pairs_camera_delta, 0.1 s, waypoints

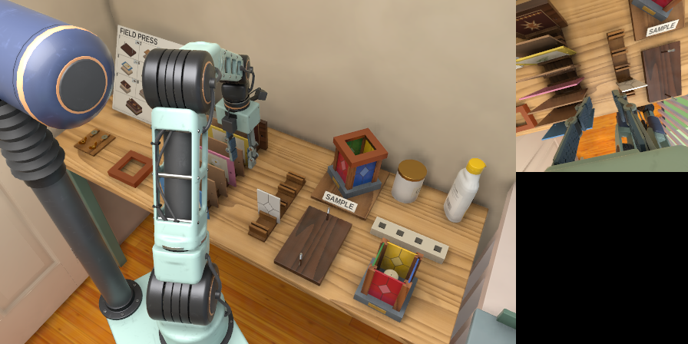R -43 -42 1157, 4 69 73, 86 35 -38, 48. Base. Camera 1846, -3 -68 -73

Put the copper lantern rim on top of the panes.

position x=-160 y=-41 z=+45 rotation rx=+0.5 ry=+0.0 rz=+1.1 | base forward=+0 left=+0 turn_left=+0.0
